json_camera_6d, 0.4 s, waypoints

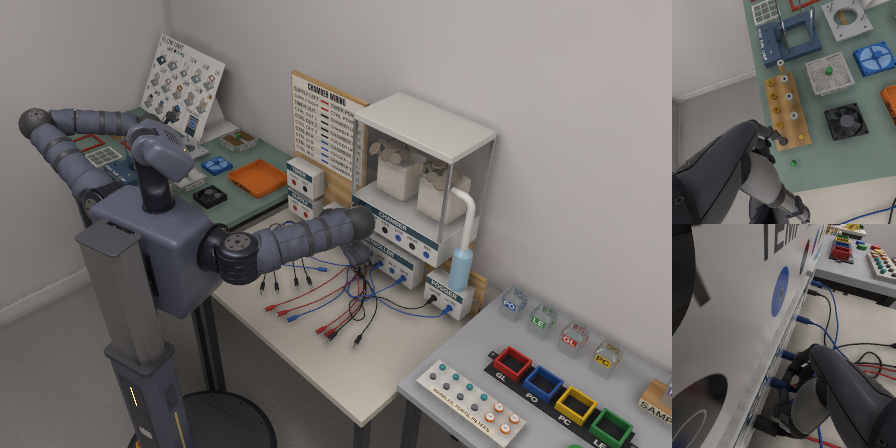R 100 124 1971, 20 46 87, 69 57 -46, 2, tips 17 35 106, 18 58 108, 7 46 62, -10 43 56, -22 42 50. L -550 -159 1967, 51 74 44, 75 -12 -65, 72, tips 15 12 123, 16 -106 124, 6 -44 74, -10 -40 66, -21 -39 60. Base. Camera 2133, 1 -79 -61
{"right": {"position": [0.100, 0.124, 1.971], "rotation": [0.699, -0.686, 0.201, 0.687, 0.566, -0.455], "gripper": 0.002, "thumb": [0.017, 0.035, 0.106], "index": [0.018, 0.058, 0.108], "middle": [0.007, 0.046, 0.062], "ring": [-0.010, 0.043, 0.056], "little": [-0.022, 0.042, 0.050]}, "left": {"position": [-0.550, -0.159, 1.967], "rotation": [0.425, -0.661, 0.618, 0.750, -0.125, -0.649], "gripper": 0.072, "thumb": [0.015, 0.012, 0.123], "index": [0.016, -0.106, 0.124], "middle": [0.006, -0.044, 0.074], "ring": [-0.010, -0.040, 0.066], "little": [-0.021, -0.039, 0.060]}, "base": [0.000, 0.000, 0.000]}

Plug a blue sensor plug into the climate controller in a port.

{"right": {"position": [0.090, 0.121, 1.950], "rotation": [0.735, -0.657, 0.169, 0.641, 0.589, -0.492], "gripper": 0.010, "thumb": [0.017, 0.030, 0.106], "index": [0.017, 0.065, 0.107], "middle": [0.007, 0.044, 0.067], "ring": [-0.010, 0.042, 0.060], "little": [-0.022, 0.041, 0.052]}, "left": {"position": [-0.550, -0.158, 1.968], "rotation": [0.413, -0.662, 0.625, 0.753, -0.138, -0.644], "gripper": 0.072, "thumb": [0.015, 0.012, 0.123], "index": [0.016, -0.106, 0.124], "middle": [0.006, -0.044, 0.074], "ring": [-0.010, -0.040, 0.066], "little": [-0.022, -0.039, 0.060]}, "base": [0.000, 0.000, 0.000]}
